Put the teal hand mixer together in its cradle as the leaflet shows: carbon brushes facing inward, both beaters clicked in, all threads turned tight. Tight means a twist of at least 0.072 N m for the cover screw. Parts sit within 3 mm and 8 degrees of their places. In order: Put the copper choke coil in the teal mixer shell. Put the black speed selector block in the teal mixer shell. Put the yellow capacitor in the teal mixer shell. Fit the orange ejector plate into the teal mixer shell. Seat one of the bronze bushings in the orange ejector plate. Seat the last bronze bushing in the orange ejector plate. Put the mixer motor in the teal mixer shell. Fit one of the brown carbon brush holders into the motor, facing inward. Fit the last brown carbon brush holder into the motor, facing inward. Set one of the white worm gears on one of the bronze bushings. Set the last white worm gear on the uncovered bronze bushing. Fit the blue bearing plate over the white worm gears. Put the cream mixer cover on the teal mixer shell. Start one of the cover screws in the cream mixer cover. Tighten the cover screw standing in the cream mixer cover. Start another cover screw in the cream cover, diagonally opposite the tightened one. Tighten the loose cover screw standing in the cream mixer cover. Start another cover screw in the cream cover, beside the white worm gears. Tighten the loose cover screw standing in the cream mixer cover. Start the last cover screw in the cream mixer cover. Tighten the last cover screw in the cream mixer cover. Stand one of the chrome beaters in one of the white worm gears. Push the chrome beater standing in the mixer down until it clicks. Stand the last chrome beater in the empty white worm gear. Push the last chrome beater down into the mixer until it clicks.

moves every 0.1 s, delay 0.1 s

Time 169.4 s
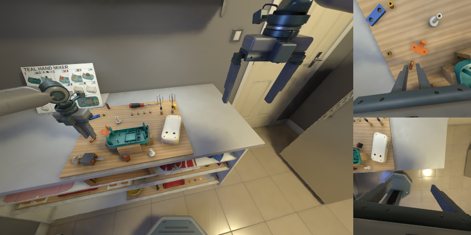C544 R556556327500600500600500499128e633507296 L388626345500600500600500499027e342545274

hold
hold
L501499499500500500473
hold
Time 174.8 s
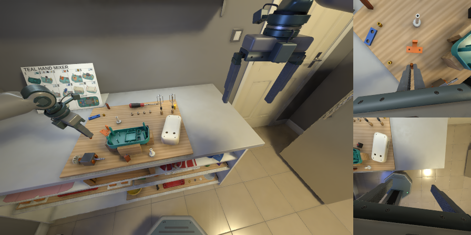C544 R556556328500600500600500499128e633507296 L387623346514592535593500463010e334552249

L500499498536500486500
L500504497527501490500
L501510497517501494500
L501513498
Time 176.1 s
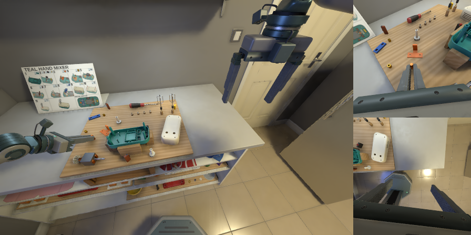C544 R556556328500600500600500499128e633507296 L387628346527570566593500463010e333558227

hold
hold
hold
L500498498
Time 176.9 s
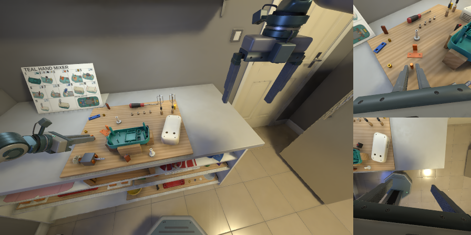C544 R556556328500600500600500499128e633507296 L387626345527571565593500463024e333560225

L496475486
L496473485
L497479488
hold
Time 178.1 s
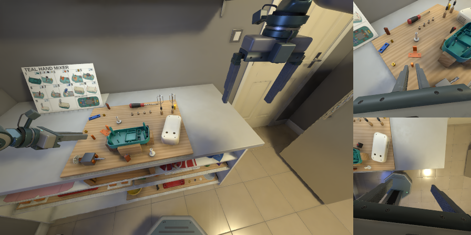C544 R556556328500600500600500499128e633507296 L385617342521583552593499463024e333558228

L506503513460499516500
L507505512459499517503e520463619
L507507510463500515500e526468607
L506508507470500513500
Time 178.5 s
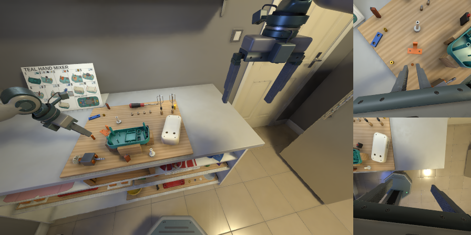C544 R556556328500600500600500499128e633507296 L387619346508598517593499464027e337548261

L504506504480500509500
hold
hold
hold
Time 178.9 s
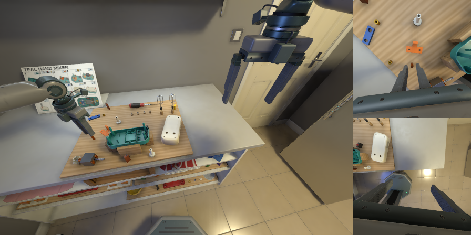C544 R556556327500600500600500499128e633507295 L388621347500600500593500464027e342544275

hold
hold
hold
hold
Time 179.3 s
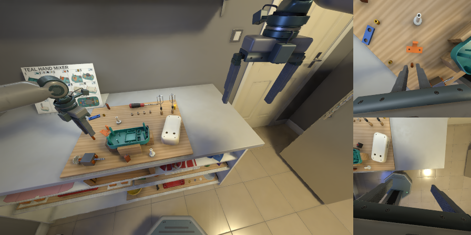C544 R556556327500600500600500499128e633507296 L388621347500600500593500464027e342544275

hold
L501504499
L501510499
L500513499
L500513499
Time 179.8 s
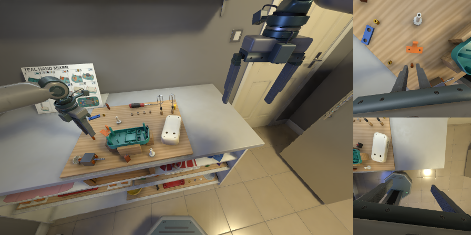C544 R556556327500600500600500499128e633507296 L388623347500600500593500464027e342545276

L500511499
L501508498
hold
L501502499
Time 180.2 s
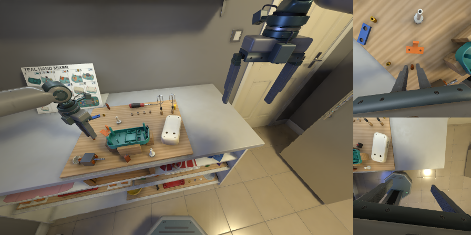C544 R556556327500600500600500499128e633507296 L388627347500600500593500464027e342546276

hold
L501500499500500500473
L501499499
hold
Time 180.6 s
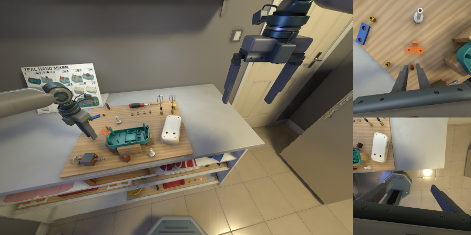C544 R556556327500600500600500499128e633507296 L388627347500600500593500464027e342546276

hold
hold
hold
hold
hold
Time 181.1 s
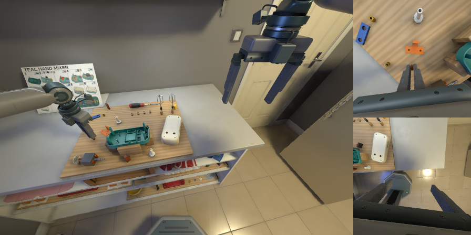C544 R556556327500600500600500499128e633507296 L388627347500600500593500464010e342546276

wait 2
L501489499
L502477499
L506462497
L512452495
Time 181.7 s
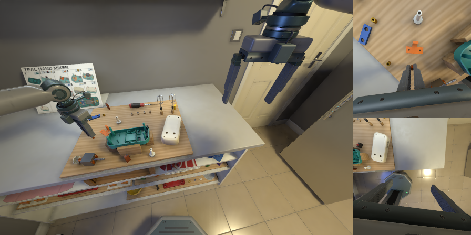C544 R556556327500600500600500499128e633507296 L389620347500600500593500464010e342545275

L523445492e505480506
L535443488e508476511
L547447485e511474516
L556454482e515474522
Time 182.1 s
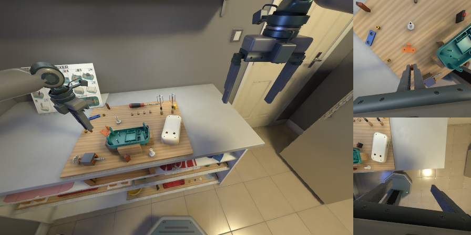C544 R556556327500600500600500499128e633507296 L400603343500600501593500464010e344538278

L563464479e518476527
L567473478e521477531
L570482476e526477535
L571490476e529479538
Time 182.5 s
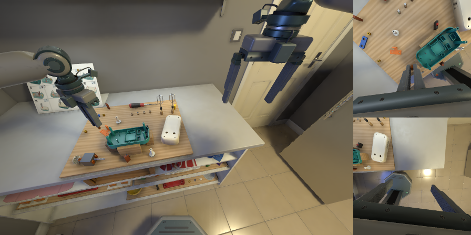C544 R556556327500600500600500499128e633507296 L421594337499600501593501464010e350530286

L569500477e531482539
L565508479e533487540
L554516482e530493536
L543521485
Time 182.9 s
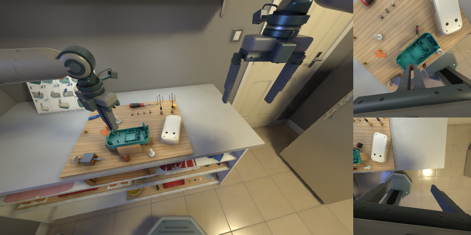C544 R556556327500600500600500499128e633507296 L440597331499600500593501464010e360525299

L529523490
L518522493
L509516496
hold
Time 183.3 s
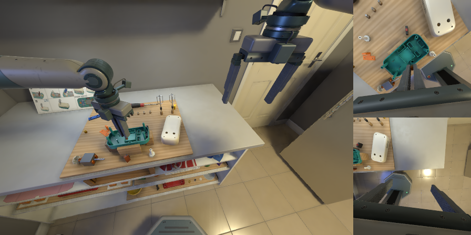C544 R556556327500600500600500499128e633507296 L446603329500600500593500464010e365527305

hold
hold
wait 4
L499499499
hold
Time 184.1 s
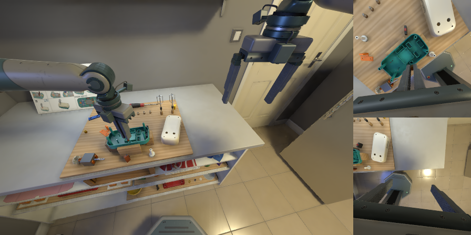C544 R556556327500600500600500499128e633507296 L446604329500600500593500464010e365527305

hold
hold
L500499501
L500501503
L500506503
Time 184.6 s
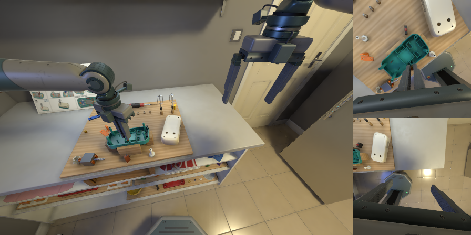C544 R556556327500600500600500499128e633507296 L446604329500600500593500464010e365527305

L500511502
L500513500
L500513499
L500511498
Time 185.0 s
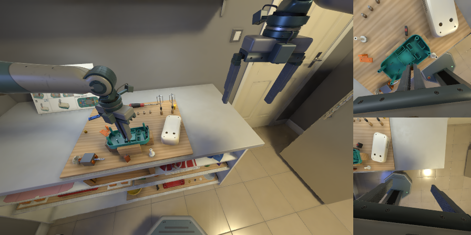C544 R556556327500600500600500499128e633507296 L446609330500600500593500464010e365530306

L500510499
L500506499
hold
hold
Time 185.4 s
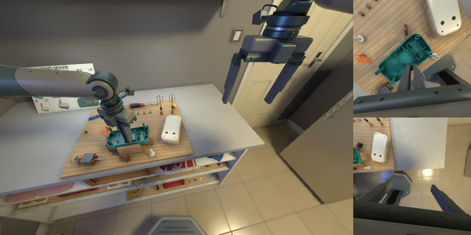C544 R556556327500600500600500499128e633507296 L446611330500600500593500464010e365531306

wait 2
L500502499
L500504499
L500506499
L500505499
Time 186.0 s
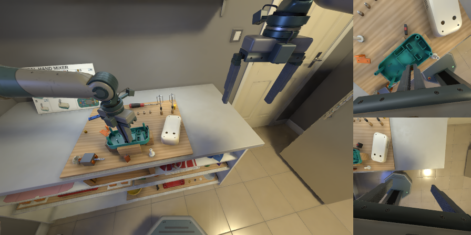C544 R556556327500600500600500499128e633507296 L446612330500600500593500464010e365532306

hold
hold
hold
L500501499500500500510
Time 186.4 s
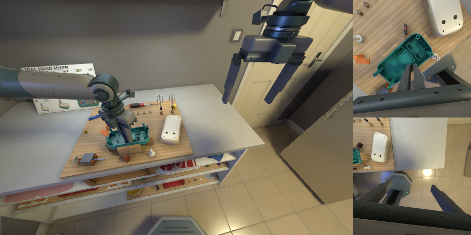C544 R556556327500600500600500499128e633507296 L446613330500600500593500464010e365532307

L500501499500500500507
hold
hold
L500494499
L500485499
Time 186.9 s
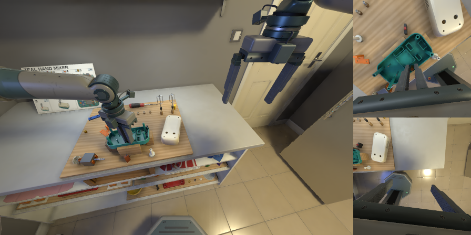C544 R556556327500600500600500499128e633507296 L446613330500600500593500464017e365532307

L502473504e503484498
L505464512501501500500e507479500
L510463527500504500500e515480508
L516469543500507500500e524485518
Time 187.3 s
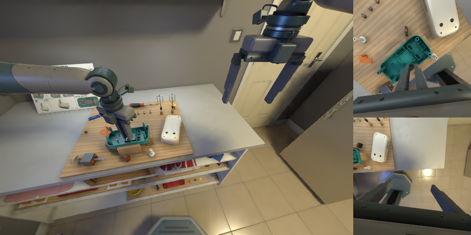C544 R556556327500600500600500499128e633507296 L447605332500600500593500463017e367527307

L521480555500508500500e532492526
L523492561500509500500e537499531
L522505558501508500509
L518516550501507500500
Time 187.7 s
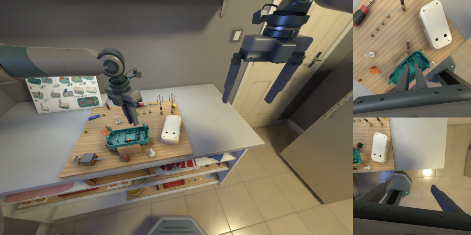C544 R556556327500600500600500499128e633507296 L453599349500600499590499455017e377525315

L513525535501505500500
L507529520
L503526509
hold
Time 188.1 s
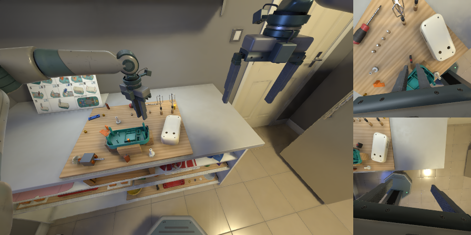C544 R556556327500600500600500499128e633507295 L457606360500600499587500451026e383530320

hold
L500502499
hold
hold
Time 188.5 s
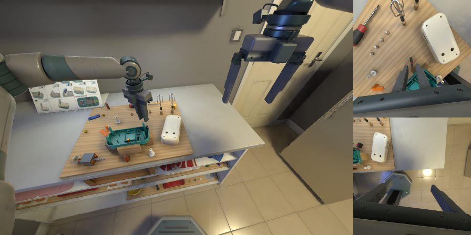C544 R556556327500600500600500499128e633507295 L457609361500600500587500451026e383531321

hold
L499506499500499500500
L498513499500497500500
L498521499500496500500
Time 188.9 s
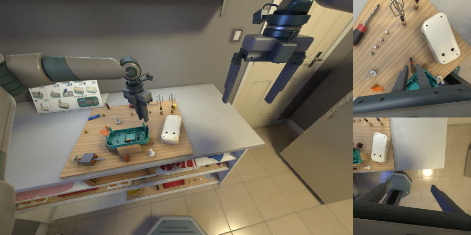C544 R556556327500600500600500499128e633507295 L457611361500600500587500452026e382532321

L498527499e500513503
L499529499e500513503
L499528499
L500524498
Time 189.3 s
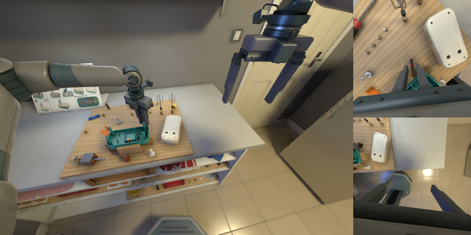C544 R556556327500600500600500499128e633507295 L457620361500600500589500454026e383536322

L500521498
L500516499
L500512499
hold
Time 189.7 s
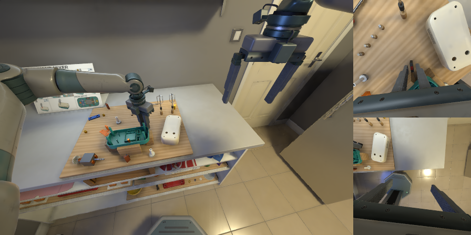C544 R556556327500600500600500499128e633507295 L457626361500600500589500454026e383540322

hold
hold
L500500499501500500474
hold
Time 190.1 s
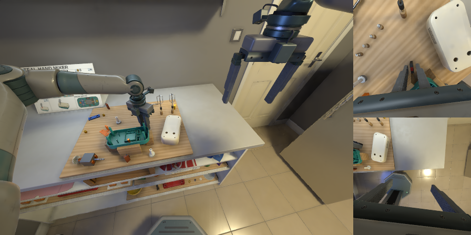C544 R556556327500600500600500499128e633507295 L457627361500600500589500454017e383540323

hold
L499499499500500500500
hold
hold
hold
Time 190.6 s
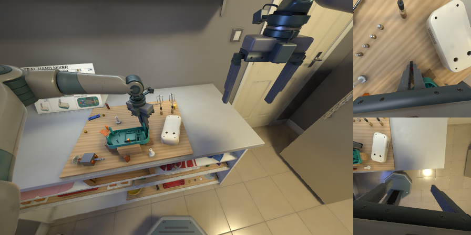C544 R556556327500600500600500499128e633507295 L456627361500600500589500454009e383540322

L500490499
L500479499
L500464499
L500454498500501500500e499477495
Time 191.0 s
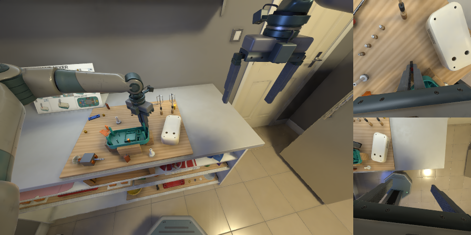C544 R556556327500600500600500499128e633507295 L457620361500600500589500454009e382538322

L497447495500505500500e499472493
L494446493500511500500
L487455487500522500500
L482467481499532500500
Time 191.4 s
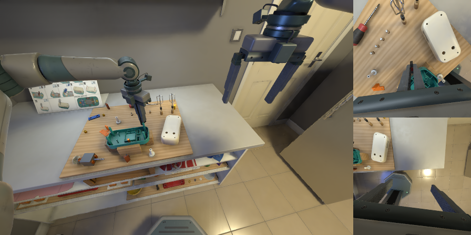C544 R556556327500600500600500499128e633507295 L454604359500600501581500441009e380529318

L476479476499542500500
L473489473500547501500e473502479
L473497473500547501500e474506480
L476504475500543501500e477508482
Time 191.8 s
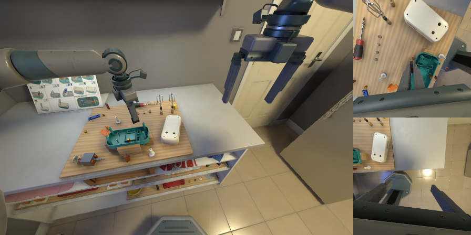C544 R556556327500600500600500499128e633507295 L447601352500600501548500412009e372529312

L482510481499532500500
L488514487499522500500
L494511493
hold
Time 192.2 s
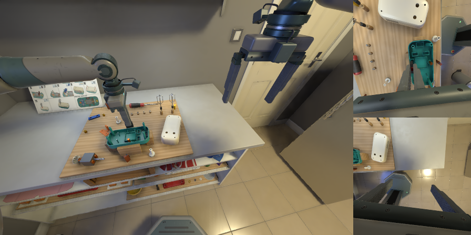C544 R556556327500600500600500499128e633507295 L442604347500600500520500402009e367532308

hold
hold
hold
L500504499
L500509499
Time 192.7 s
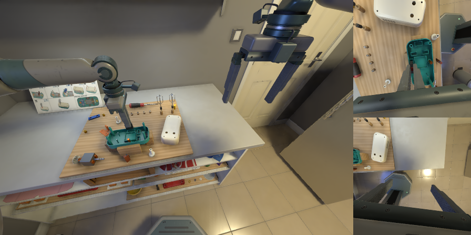C544 R556556327500600500600500499128e633507295 L442605347500600500519500402009e367533308

L500511499
L500510499501500500500
L500508499
L500507499
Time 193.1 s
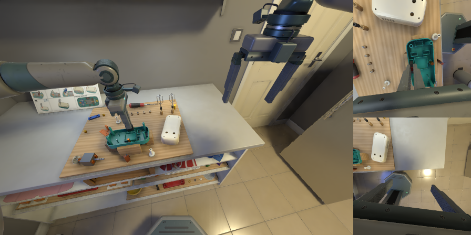C544 R556556327500600500600500499128e633507295 L442608347500600500519500402009e366535308

L501507499
L501508499
L500507499
L500506499
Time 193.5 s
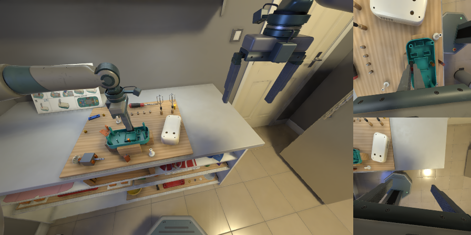C544 R556556327500600500600500499128e633507295 L442611347500600500519500402009e366536309

hold
hold
hold
L500501499500500500510
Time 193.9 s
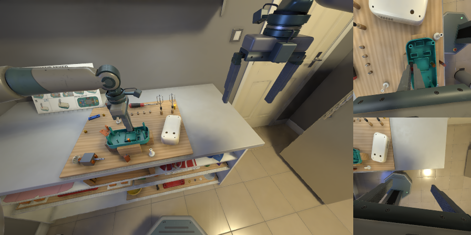C544 R556556327500600500600500499128e633507296 L442612347500600500519500402009e366536309

L500501499500500500507
hold
hold
L500494499
